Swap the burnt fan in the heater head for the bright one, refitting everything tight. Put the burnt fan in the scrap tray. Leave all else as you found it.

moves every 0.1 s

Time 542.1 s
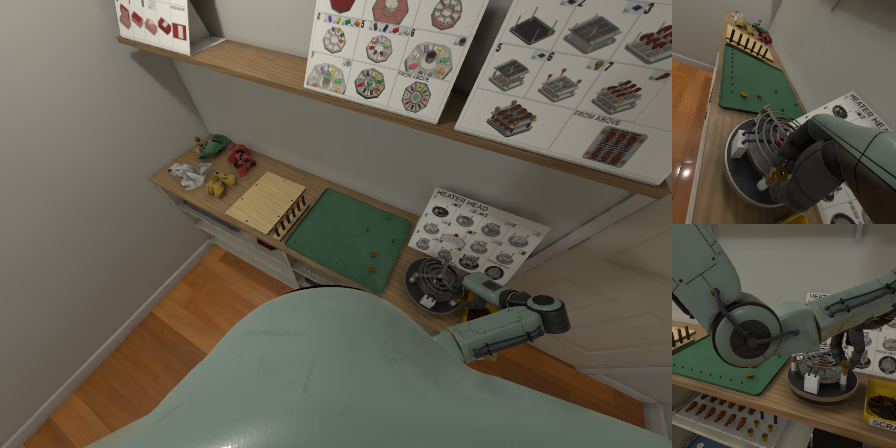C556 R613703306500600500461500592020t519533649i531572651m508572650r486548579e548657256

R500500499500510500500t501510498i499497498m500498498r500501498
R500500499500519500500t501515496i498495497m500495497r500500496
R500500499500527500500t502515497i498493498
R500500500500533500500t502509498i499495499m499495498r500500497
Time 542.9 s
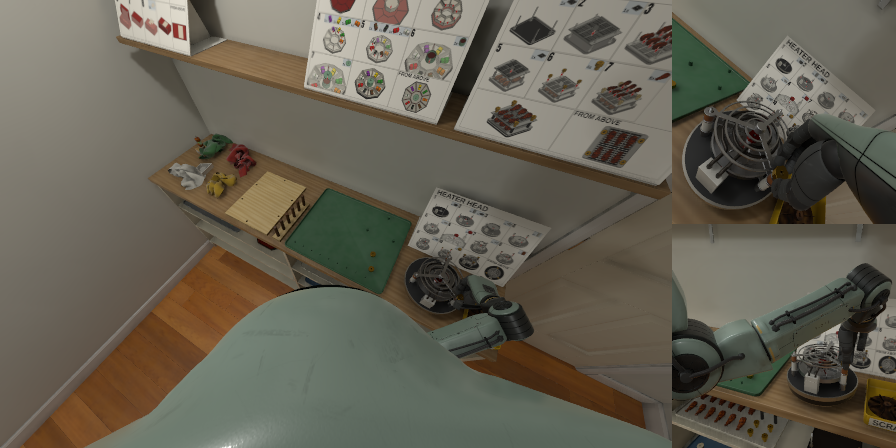C556 R613704306499600500547501588016t518537648i531571650m508572649r486549572e526666251

R500500500500535499500i499494498r500501497
R500500500500533499500r500501497
R500500500500532499500
R500500500500531499500
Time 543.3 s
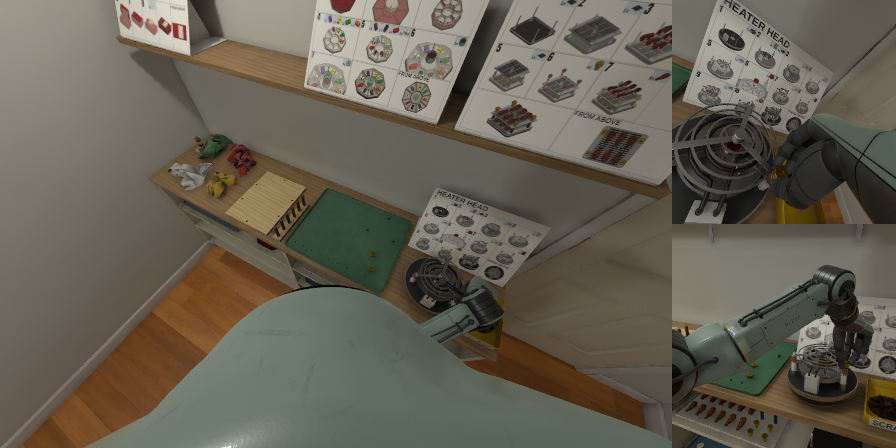C556 R613704306500600500584500555015t518537648i531571650m508572649r486550569e516668250

R500500500500531500500t504510497m500494498r500502499
R500500500500532500500t504509497i498495498m500495498
R500500500500532500500t504507498i499496498r500501499
R500500500499532500500i499496499
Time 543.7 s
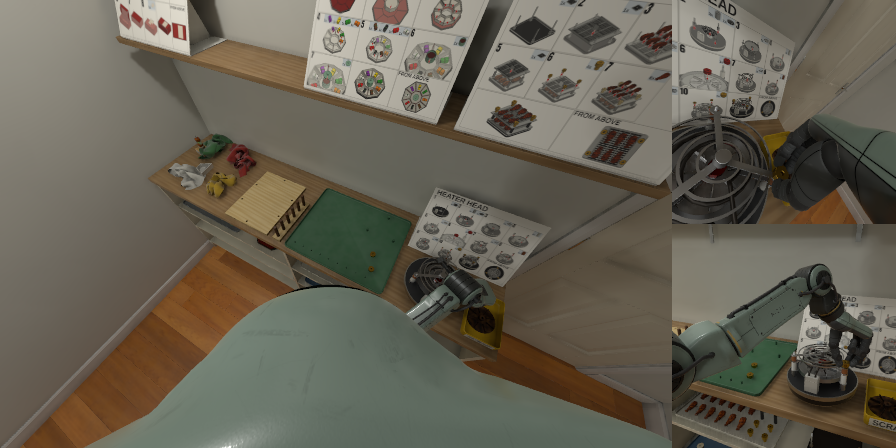C556 R613704306500600501599500510016t518537648i531571649m508573649r486552568e514668251

R500500499499533500500i499497499
R500501499500535500500t505508498
R500501499500536500500
R500500500499536500500
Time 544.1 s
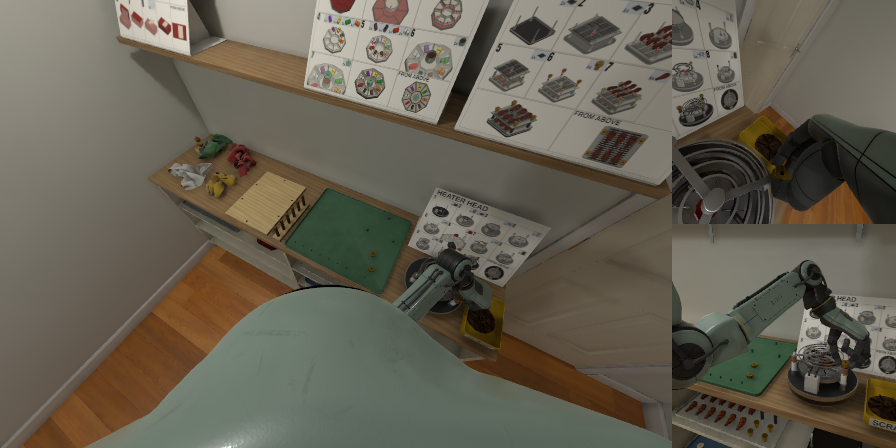C556 R613704306501600500591500458017t518536648i531572650m508572649r486552567e519667258

R500500500499535501500
R500500501500530501500t505511498i499494499
R501500502500523500500t506512497i498493498
R501500502500513500500t506514497i498492498
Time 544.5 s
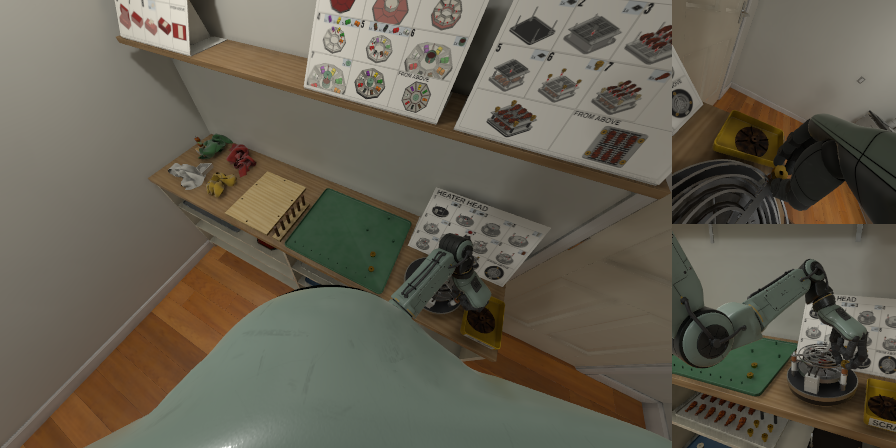C556 R613704306501600500567499426016t520537648i531572650m508571649r486552567e527663267

R500500501500504501500
hold
Rm500495498
hold
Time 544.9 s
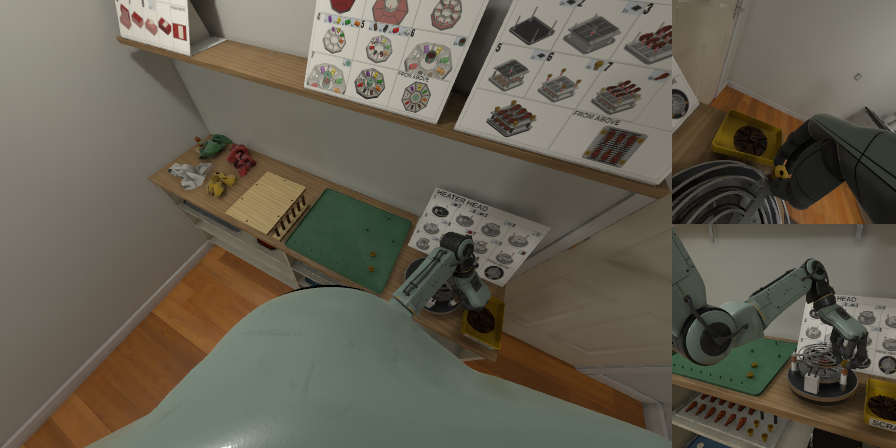C556 R613704306500600500566500425016t520537648i531572650m508572649r486552567e528663268

hold
Rt502506498i499496498m500497499
Rt500499500i500499500m500499500
Ri500501500m500501500
hold
Rt501500500i500501500m500501500
R500499500t500499500i500501500m500502500
R500492500t500495500i500505500m500506500r500500501
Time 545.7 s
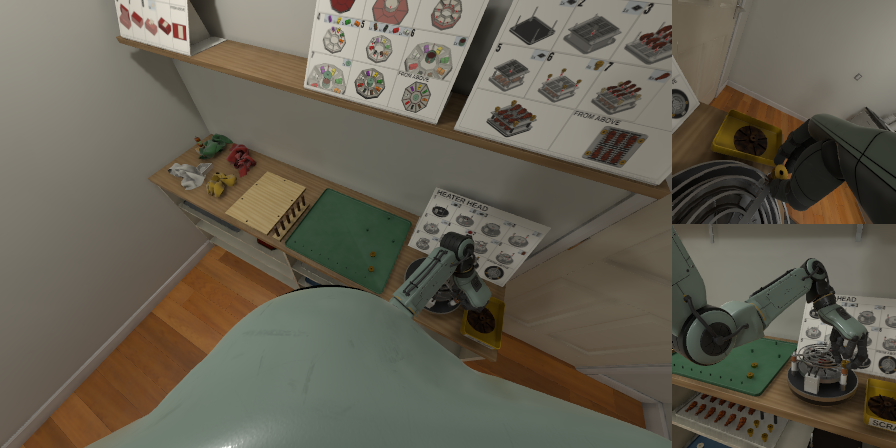C556 R613703306500600500566500425021t520535648i531575650m508574649r486552567e528663268

R499483501500499500500t500494500i499509499m500509500r500498505
R489478506500492500500r500497508
R477478513500483500500t500499500i500503500m500503501r500497508
R464487519500474500500r500499506
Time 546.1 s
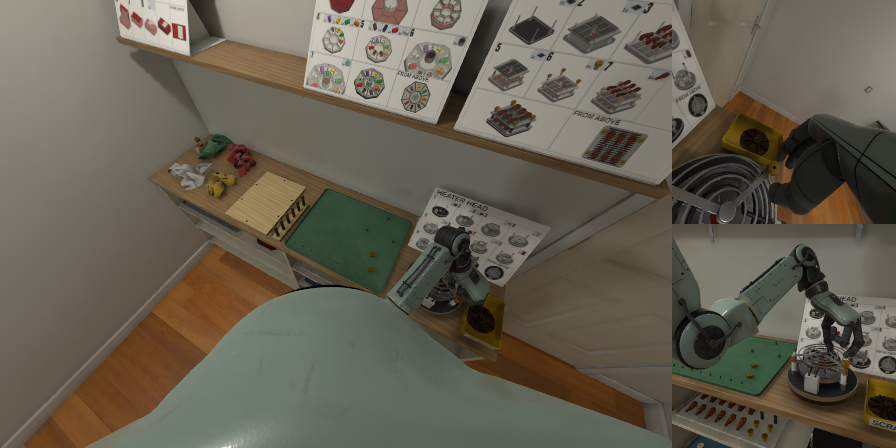C556 R606694310500600500578500438033t520530648i531583650m508582650r486548576e524664267

R454496524500466500500r500500504
R450500527499463500500r500500503
R451501527500463501500
R451502527500463501500
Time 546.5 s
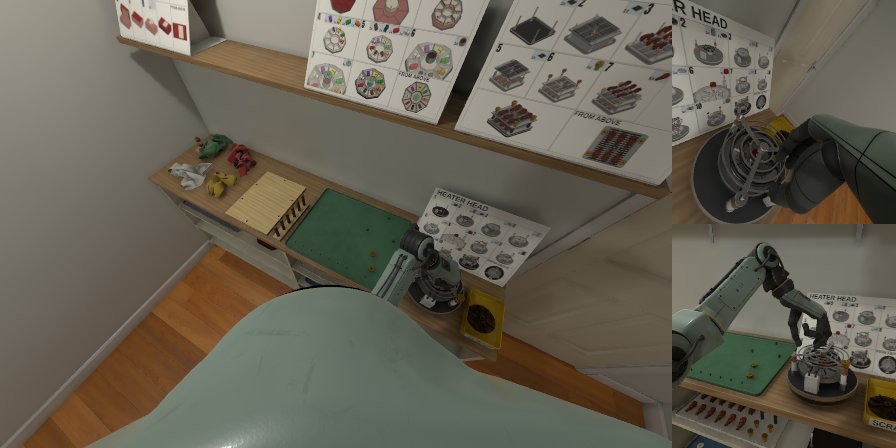C556 R585694321501600499599499488032t520531648i531582650m508582650r486548579e511668257

R451503528501463501500
R451508527501463501500
R452515526501464501500
R456526524501467501500
